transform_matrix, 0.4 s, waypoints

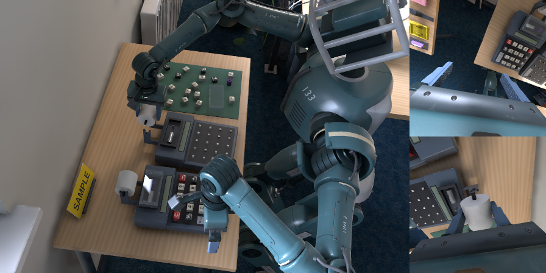R 560 -18 919, 0 -1 -100, 100 -5 1, 55. L 328 401 1066, 0 0 -100, 15 -99 0, 110. Base. Camera 353 848 1963, 2 -61 -79, -99 -11 7
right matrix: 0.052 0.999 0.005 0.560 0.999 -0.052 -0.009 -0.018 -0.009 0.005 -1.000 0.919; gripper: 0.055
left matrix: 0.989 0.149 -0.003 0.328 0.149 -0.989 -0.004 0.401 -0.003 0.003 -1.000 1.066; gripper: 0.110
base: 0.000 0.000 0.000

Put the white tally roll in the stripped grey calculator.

right matrix: 0.051 0.999 0.003 0.558 0.999 -0.051 -0.010 -0.018 -0.010 0.003 -1.000 0.874; gripper: 0.047
